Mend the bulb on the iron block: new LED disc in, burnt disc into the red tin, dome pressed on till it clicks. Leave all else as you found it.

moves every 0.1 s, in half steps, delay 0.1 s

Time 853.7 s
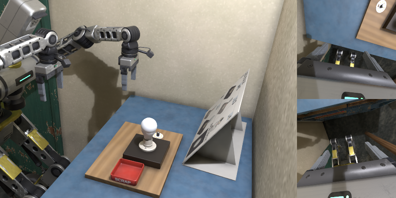C527 R412626498500600500474500404110e372585440 L484628533500600500474500404110e430591577

hold
B504500500
B516500500
B531500500
B545500500
B554500500
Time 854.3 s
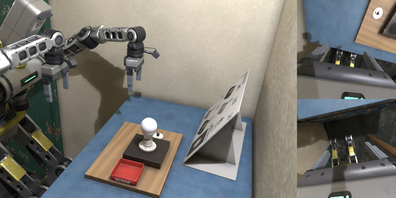C527 R424626495500600500474500404110e383585437 L496628530500600500474500404110e441591574

B557500500
B556500500
B549500499
B539500499
B525500500
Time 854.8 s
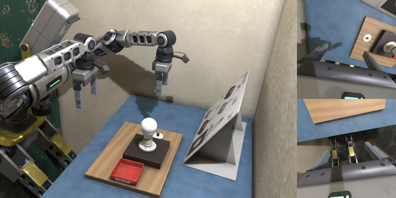C527 R451627488500600500473500404110e410585430 L523629522500600500474500404110e468591566

B510500500
hold
hold
B501500500 E492494
E469477
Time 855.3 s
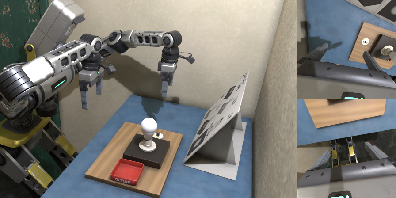C527 R453626487500600500473500404110e412585429 L525628521500600500473500404110e471591565

E440455
E420440
E421441
E443458
hold
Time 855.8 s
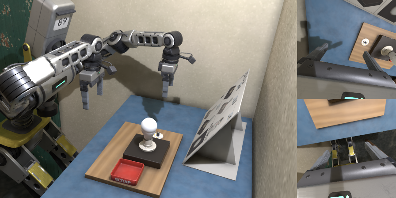C527 R454626487500600500473500404110e413585429 L526628521500600500474500404110e471591565

hold
hold
hold
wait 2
R514494493500500500480 L496484505499500498500
R533490485 L491466511499500496500
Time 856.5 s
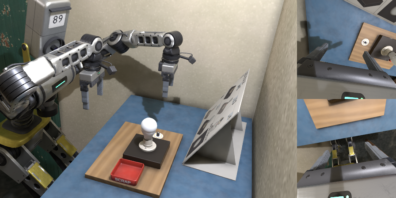C527 R454626487500600500473500404105e413585429 L526628521500600500473500404110e471590566

R556490476 L484442518498500494500
R575492468 L480426523497500492500
R585496462e533508516 L477416527498500489500
R590500461e535506522 L475412527498500489500
R593500459e540510526 L475412527498500489500
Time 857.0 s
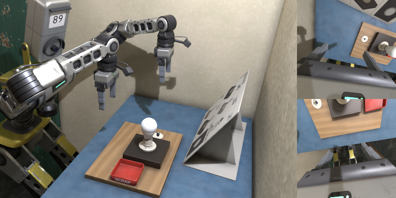C527 R470624480499600500473500404090e419587432 L521612527507600498474500404110e466582572

R593500459e546512532 L477418527499502491500
R591500460e546512536 L482430524498502494500
R586502463e548512542 L485444517498500494500
R575502468 L489460512
R561500473 L491474508499500496500
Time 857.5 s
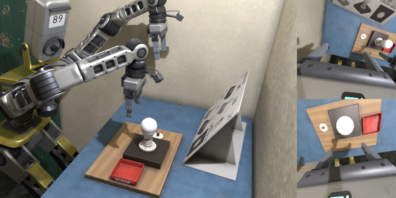C527 R497624468499600500473500404090e434591444 L515591533515599496473500404110e459574574

R543500481 L495488503
R528500488
hold
hold
R500498500
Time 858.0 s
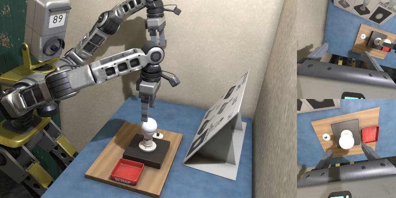C527 R505624465500600500473500404090e439592449 L515588534517598496473501404110e458573575

hold
hold
hold
hold
R502518499500500500484
R503534498
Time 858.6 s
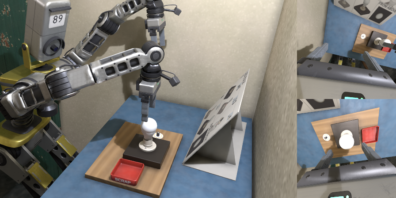C527 R505625465500600500473500404076e438593448 L515588534517598496473501404110e458573575

R505544497
R504542499
R502538499
R502534499
R500528500
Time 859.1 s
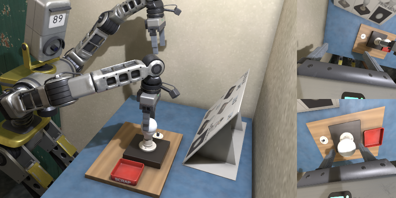C527 R506635464500600500473500404074e439596445 L515588534517598496473501404110e458573575

R500522500
hold
R500504500
hold
R500500500500500500466
hold
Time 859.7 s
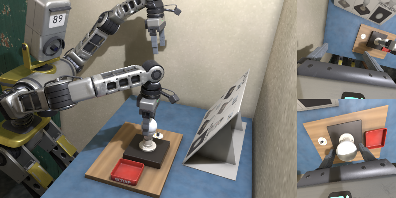C527 R506639464500600500473500404074e438598443 L515588534517598496473501404110e458573575

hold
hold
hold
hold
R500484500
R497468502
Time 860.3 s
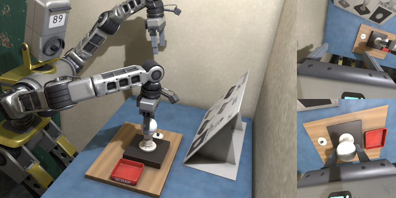C527 R506639464500600500473500404054e438598443 L515588534517598496473501404110e458573575

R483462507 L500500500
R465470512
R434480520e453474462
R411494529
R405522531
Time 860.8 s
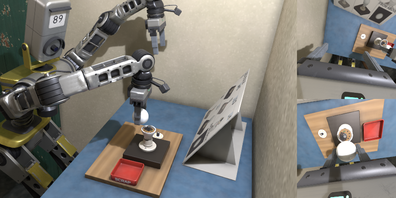C527 R493631469500600500473500404055e430592437 L515588534517599496473501404110e458573574

R415550528
R438580523
R460598515e486530468
R478598507e496532476
R488586503e503530483
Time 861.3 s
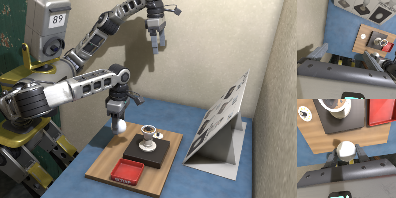C527 R478652474500600500473500404054e423598426 L515588534517599496473501404110e458573574

R494568502e505524489
R498548501
R500534500
R500524500
R500512500
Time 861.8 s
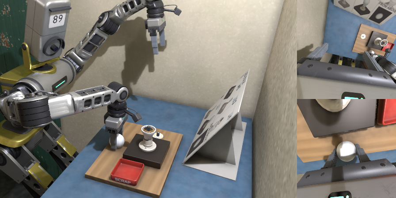C527 R477665474500600500473500404054e424603425 L515588534517598496473501404110e458573575

hold
R500502500
hold
R500502500500500500520
hold
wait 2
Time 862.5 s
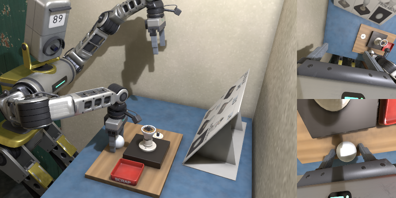C527 R477666474500600500473500404074e425604425 L515588534517598496473501404110e458573575

R500496500
R500480500
R502460499
R502434499
R504414499
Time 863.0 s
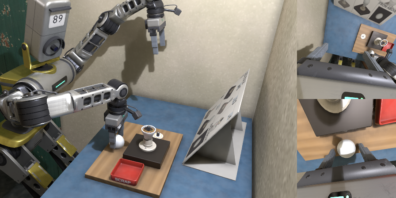C527 R477657474500600500473500404074e424601425 L515588534517598496473501404110e458573575

R511404498e493460519
R522402493500500500476e499460527
R539408486e512468533
R557422481
R575452476
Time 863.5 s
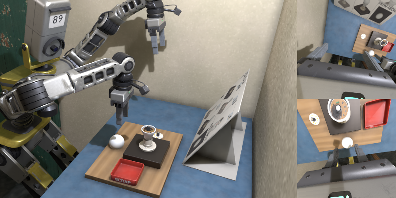C527 R485632471500600500473500404050e426592433 L515588534517598496473501404110e458573574

R585480472
R580496472
R566502477
R548504485
R531504489
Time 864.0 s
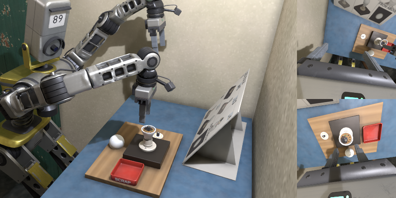C527 R504629465500600501473501404050e438594445 L515588534517598496473501404110e458573574

R517502493
hold
hold
R500502500
hold
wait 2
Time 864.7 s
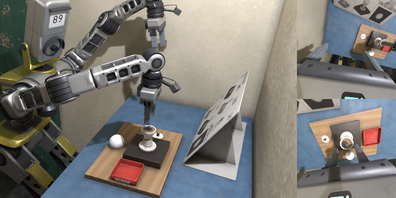C527 R506629464500600500473500404050e439595447 L515588534517598496473501404110e458573574

R500514500500500500476
R500528500
R499538498
R499538498
R498530501
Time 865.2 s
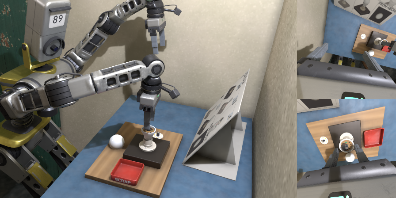C527 R506637464500600500473500404032e439598444 L515588534517598496473501404110e458573574

R500522500
R500512500
hold
R500502500500500500474
hold
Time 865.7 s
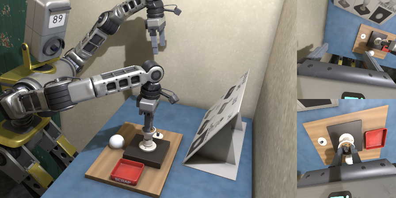C527 R506639464500600500473500404011e438599442 L515588534517598496473501404110e458573574

hold
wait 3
R500488500
R498476497e496484508
R487470477
R474474455
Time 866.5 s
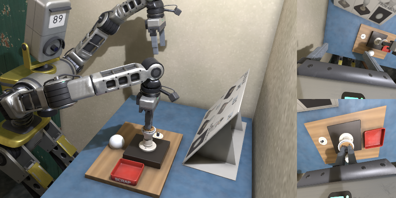C527 R505636463500600500473500404011e438597443 L515588534517598496473501404110e458573574

R461482432
R452492419
R451510413
R454530418
R463556435
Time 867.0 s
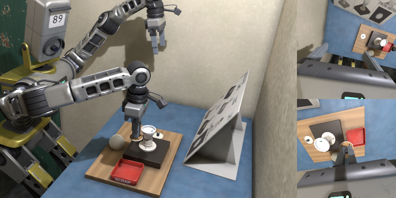C527 R494635443501600500473500404011e427597430 L515588534517598496473500404110e458573574

R474574455e463528460
R485574474
R492562488
R497546495
R499530498
